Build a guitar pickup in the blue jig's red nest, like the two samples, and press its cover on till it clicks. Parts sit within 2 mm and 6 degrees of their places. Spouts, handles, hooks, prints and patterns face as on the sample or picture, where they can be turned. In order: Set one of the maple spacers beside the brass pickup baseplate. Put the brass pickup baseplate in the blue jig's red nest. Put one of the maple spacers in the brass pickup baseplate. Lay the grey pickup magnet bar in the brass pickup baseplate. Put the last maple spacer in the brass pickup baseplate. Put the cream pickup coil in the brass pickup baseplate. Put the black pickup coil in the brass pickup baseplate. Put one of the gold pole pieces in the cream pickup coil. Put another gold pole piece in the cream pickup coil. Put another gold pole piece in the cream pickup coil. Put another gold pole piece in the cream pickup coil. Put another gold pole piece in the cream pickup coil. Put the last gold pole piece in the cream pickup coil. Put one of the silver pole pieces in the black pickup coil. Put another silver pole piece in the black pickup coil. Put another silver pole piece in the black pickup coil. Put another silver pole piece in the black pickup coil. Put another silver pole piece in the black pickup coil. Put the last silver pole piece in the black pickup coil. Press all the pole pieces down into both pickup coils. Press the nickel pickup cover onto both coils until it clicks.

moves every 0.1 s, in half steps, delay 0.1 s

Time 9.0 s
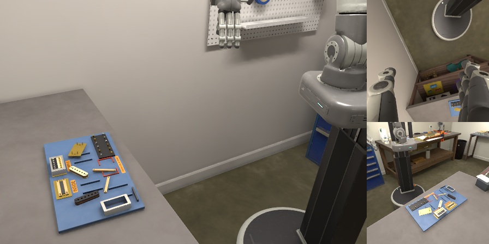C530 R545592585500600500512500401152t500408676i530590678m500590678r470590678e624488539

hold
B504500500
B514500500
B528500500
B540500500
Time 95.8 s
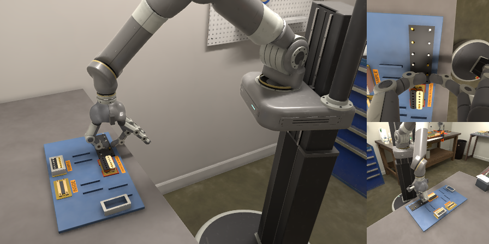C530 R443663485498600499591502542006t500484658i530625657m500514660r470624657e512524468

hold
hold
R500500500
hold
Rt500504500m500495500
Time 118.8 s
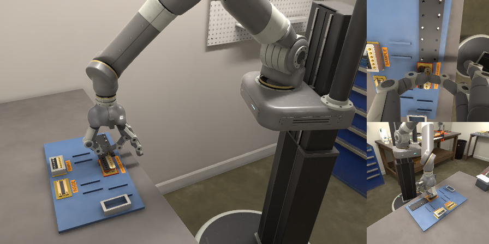C530 R445658470496600499591504542000t500488658i530595676m500509660r470596676e519521461

hold
hold
hold
R500502500
R500506500501500498500
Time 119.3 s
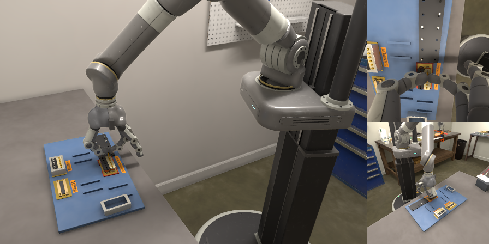C530 R445658470496600498591504542000t500488658i530595676m500509660r470596676e519521461

R500506500
R500506500
hold
hold
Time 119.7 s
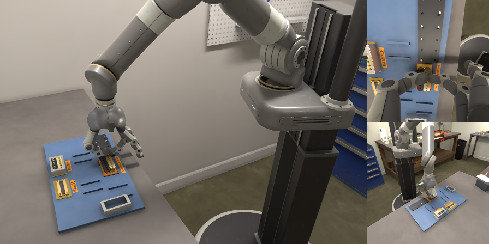C530 R445659470498600499591503542000t500488658i530595676m500509660r470596676e518522461

R500508500t500514491m500479485
R500514500t500516489m500476482
R500518500
R500520500m500475482r500499501
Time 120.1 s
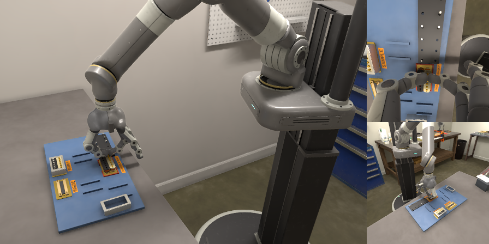C530 R445660470497600499591503542000t500488658i530595676m500509660r470596676e517523461

R502522500
R502522500
R502522501
hold
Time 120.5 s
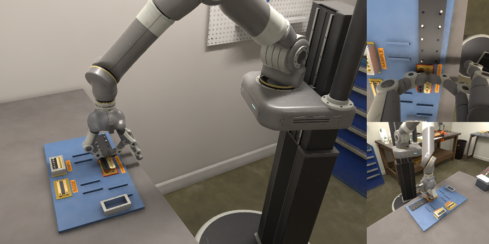C530 R445661470497600499591503542000t500488658i530595676m500509659r470595677e517523461

hold
R502522500
R502524500
R502526500
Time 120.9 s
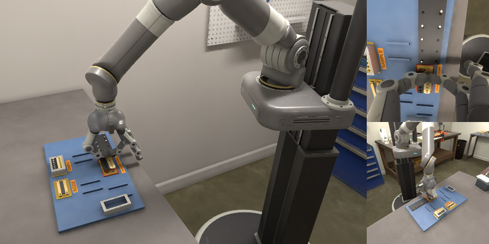C530 R445661470497600499591504542000t500488658i530595676m500509659r470595677e517524461

hold
R502522500
hold
hold
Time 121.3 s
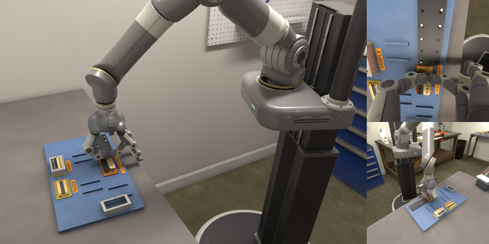C530 R445662470497600499591503541000t500488657i530595676m500509659r470595677e517524460

R502508500t500508495m500486493
R502500500t500500501m500499500
R502498500t500498500m500501500
R500498500t500497500m500503500
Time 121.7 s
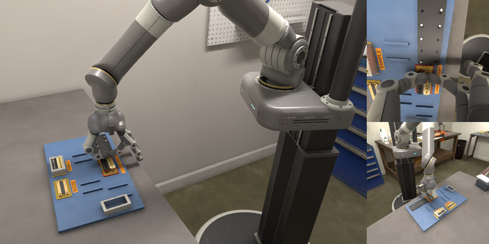C530 R445662470497600499591503542000t500488658i530595676m500509660r470595677e517524460

R500492500m500503500
R499486502t500498500i500511494m500503500r500511494
R495484505i500517491r500517491
R488488509t500499500i500517490r500517490
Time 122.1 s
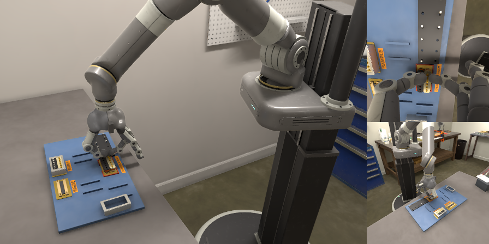C530 R445660471498600499591503542004t500485658i530604671m500512660r470604672e518523461

R475494518i500515490m500501501r500516489
R467500526i500513490r500512490
R472508523i500510492r500510492
R485514514i500506495r500506495
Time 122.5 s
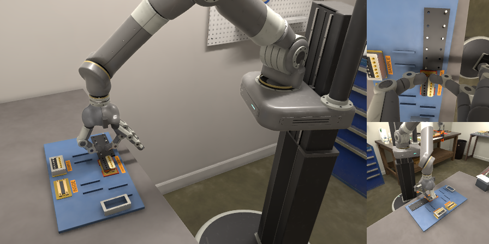C530 R439659475498600499591502542005t500485658i530621660m500513660r470621660e514525463

R495518503500500500500
R498518500r500501499
R500516500i500501499
R500510500
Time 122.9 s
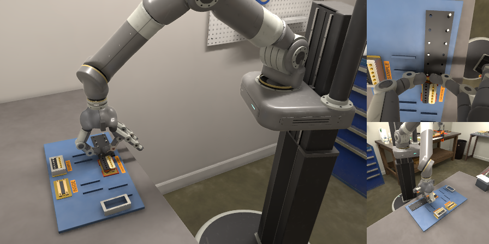C530 R438663476498600499591502542005t500485658i530624657m500513660r470624657e512528463

hold
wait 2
Rt500505500m500495500
hold
Rt500505500m500494500
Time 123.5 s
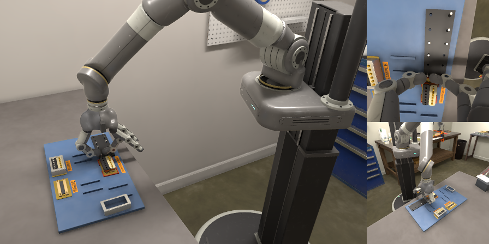C530 R438664476498600499591502542001t500487658i530625657m500511661r470624657e512528463

Rt500500499m500499499
Rt500503498i500498502m500493496r500498502
Rt500507495i500494505m500487491r500493506
Rt500512493i500493506m500481488r500493506
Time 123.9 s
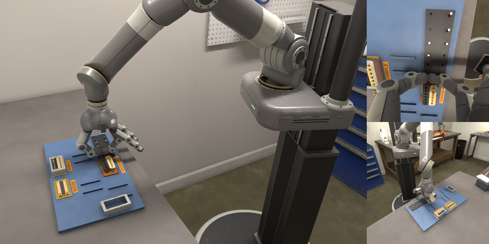C530 R438664476498600499591502542000t500488658i530624658m500509660r470623658e512528463

Ri500492506r500492506
R500498500i500492506r500492506
R500492500i500492506m500481487r500492506
R500484502i500492505r500492505
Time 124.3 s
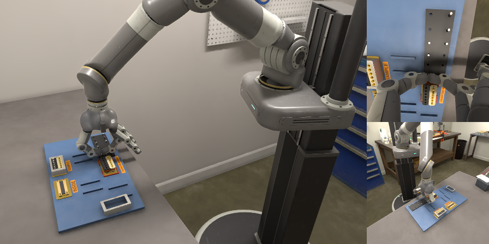C530 R438663476498600499591502542000t500488658i530614665m500509661r470613666e512528463

R500476502i500492505r500492505
R501472498i500492505r500492505
R504470491i500492505r500492505
R508474482i500492504r500494503
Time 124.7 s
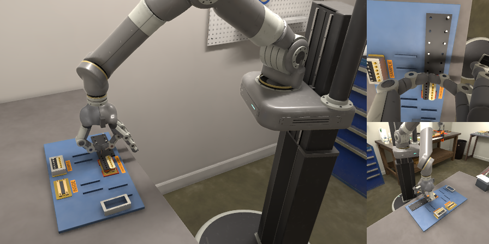C530 R439658475498600499591503542000t500488658i530604672m500509661r470604672e515524463

R513486468500500502500i500493503r500497501
R515500466499500502500
R511506475i500497502r500497501
R506510488
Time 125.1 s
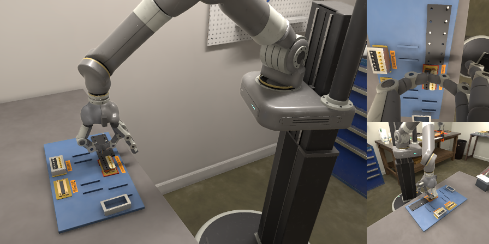C530 R441656469496600499591504542000t500488658i530596675m500509661r470599675e518522460

R501512496r500496502
R500510498
hold
hold
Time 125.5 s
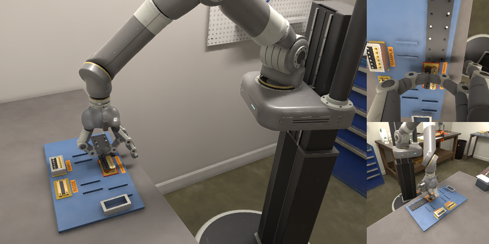C530 R441658468497600498591504542000t500488658i530595677m500509661r470595676e518524460

R500500502
hold
R498502500
R498504500
R499506502501500498500
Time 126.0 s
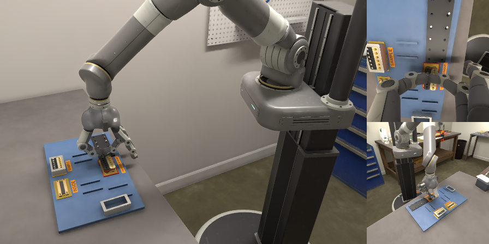C530 R441658468497600498591504542000t500488658i530595677m500509661r470594677e517524460

R500506502
R500506500
hold
hold
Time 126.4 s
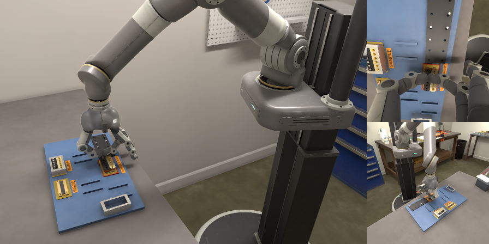C530 R441659468497600499591503542000t500488658i530595677m500509660r470594677e517525459

R500500500
hold
R500498500
R500496500
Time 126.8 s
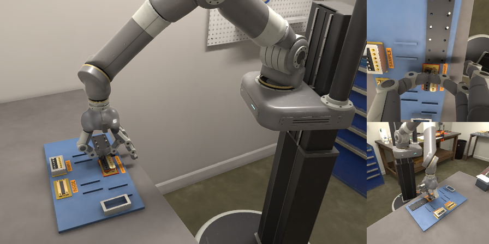C530 R441659468498600499591503542000t500488658i530595677m500509661r470594677e517525459

hold
hold
hold
hold
R500500500500500502500
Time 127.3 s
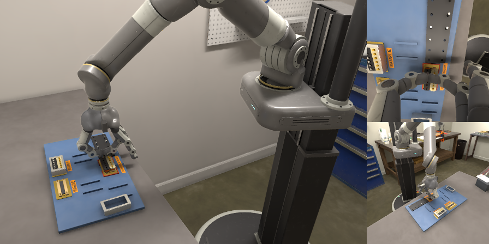C530 R441659468498600499591503542000t500488658i530595677m500509660r470594677e517525460

R500502500
R500504500
R500504500
hold
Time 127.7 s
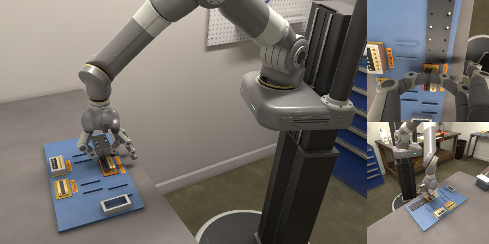C530 R441659468497600499591503542000t500488658i530595677m500509660r470594677e517525459

R500502500
hold
R500502500500500498500t500514490m500478485
R500508500501500494500t500515489m500475483
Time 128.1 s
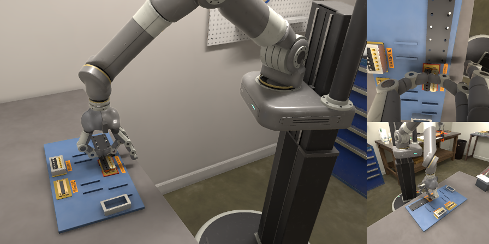C530 R441659468497600499591503542000t500488658i530595677m500509660r470594677e517525459

R498514499504500489500t500516489m500475482
R498520499507500486500m500474482
R498526500507500486500
R500526500504500491500
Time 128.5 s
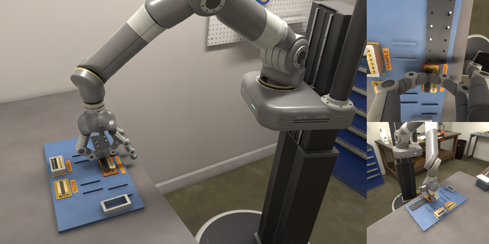C530 R441661468506600503591493542000t500489658i530595677m500509660r470594677e513531457

R502524500
R502520500
hold
hold
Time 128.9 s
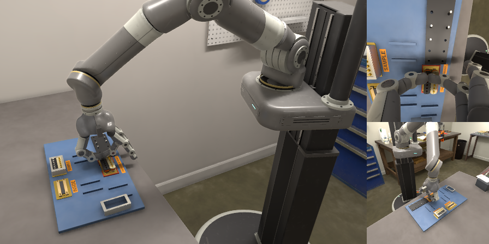C530 R441662468507600504591492541000t500488658i530595677m500509660r470594677e513532457

R502510500t500508495m500486492
R502500500t500500499m500499500
R502498500t500498500m500501500
R500496500t500497500m500503500
